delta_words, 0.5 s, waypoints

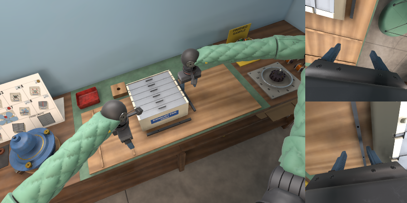R 109 801 659, 0 100 1, -94 1 -34, 60. L -191 730 341, 1 100 1, 34 1 -94, 90. Base. Camera 879, -9 81 58, 99 11 0

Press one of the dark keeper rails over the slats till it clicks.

R down 52 away 1 tipaway 0 L right 0 B500500500
